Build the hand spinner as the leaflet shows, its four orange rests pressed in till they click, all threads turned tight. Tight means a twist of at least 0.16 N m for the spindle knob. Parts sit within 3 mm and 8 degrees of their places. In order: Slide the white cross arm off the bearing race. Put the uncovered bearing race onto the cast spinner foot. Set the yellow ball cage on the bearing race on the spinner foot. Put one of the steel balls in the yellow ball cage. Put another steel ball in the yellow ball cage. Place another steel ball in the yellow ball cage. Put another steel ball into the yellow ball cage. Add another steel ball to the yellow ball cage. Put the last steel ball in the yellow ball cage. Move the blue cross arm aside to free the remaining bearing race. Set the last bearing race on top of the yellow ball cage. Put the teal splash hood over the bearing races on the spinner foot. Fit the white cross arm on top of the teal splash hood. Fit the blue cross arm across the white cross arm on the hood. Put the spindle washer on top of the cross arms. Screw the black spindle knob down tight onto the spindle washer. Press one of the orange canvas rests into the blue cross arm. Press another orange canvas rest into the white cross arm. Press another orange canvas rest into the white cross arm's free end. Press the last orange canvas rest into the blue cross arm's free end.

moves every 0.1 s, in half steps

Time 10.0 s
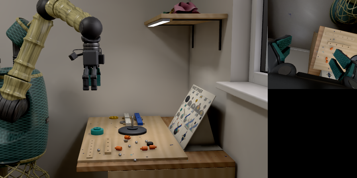C508 R459542580500600500501500600112e396456680

hold
R501500503
R503502505
R508508509499502502500e503500499
R512514514501502504500e503500497
R519518519500502506500e506502495
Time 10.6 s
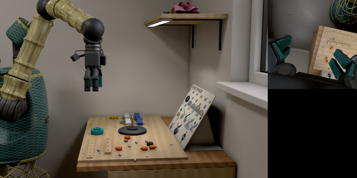C508 R460543582499600500502500600112e396456679

R524522524500504506500e506502495
R528528532500504508500e506502495
R530532539500504508500e508502496
R534536544497506510500e508502496
R538540554497506510500e508502496
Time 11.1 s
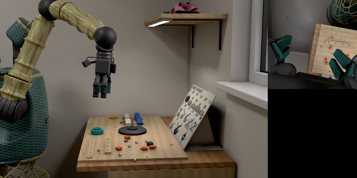C508 R468552591490600500507501600112e398457679

R540542561496506511500e510504495
R540546565496506511500e511504493
R542548572495506509500e511504493
R541550582495506509500e511504493
R541550590493506508500e511504491
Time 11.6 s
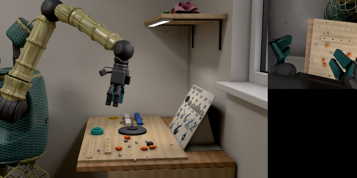C508 R479565610480598496512507599112e402459678

R541550597491506508500e511504491
R539550602492504506500e511504491
R535548609491504503500e511502491
R530544617491506501500e509502490
R526540624492506500500e509504490
